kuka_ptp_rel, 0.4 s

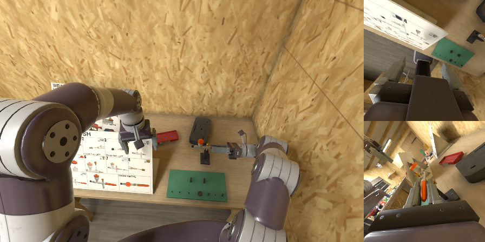R joints 38 72 35 44 -111 -101 -117, 475 -256 107, 25 97 0, 78 -21 -60, 20. L joints -19 14 6 107 0 53 19, 407 71 291, 0 0 -100, 0 -100 0, 94. Torso joints 795. Base. Camera 22 -16 812, 68 -12 -72, -17 -99 0

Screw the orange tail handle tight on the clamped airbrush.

R: PTP_REL {A1 -0.11, A2 -0.52, A3 5.56, A4 -7.83, A5 0.90, A6 -1.34, A7 -41.52}
